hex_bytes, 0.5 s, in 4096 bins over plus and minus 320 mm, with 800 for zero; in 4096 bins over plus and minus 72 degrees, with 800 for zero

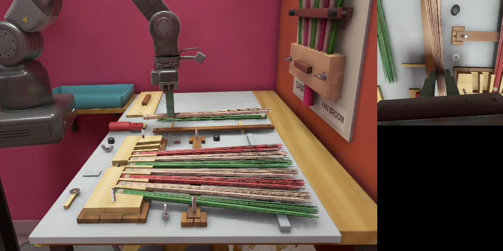R -60 256 830, 0 100 0, 7 0 -100, 18. Base. Camera 349, -1 34 94, 100 4 0

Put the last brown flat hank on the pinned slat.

7A6A9683A80A7FD7D9FFF800800800
